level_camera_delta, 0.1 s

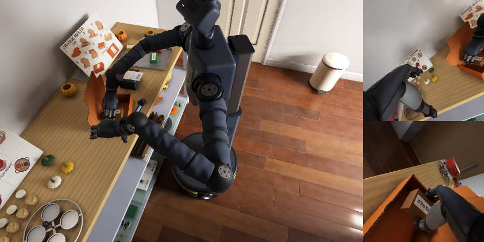R -422 1018 800, -26 97 -1, 3 0 -100, 53, tips 15 13 125, 21 80 126, 5 81 125, -12 81 122, -27 77 110. L -306 764 489, -25 97 7, 93 26 -26, 96, tips 15 12 123, 21 -106 124, 4 -107 125, -12 -107 122, -28 -104 102. Base. Camera 1951, -3 81 59, 100 3 0

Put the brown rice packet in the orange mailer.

R500530500500500500485t500520497i500489499m500494499r500497500l500500500 L501500500t500500500i500500500m500500500l500500500 B500500500
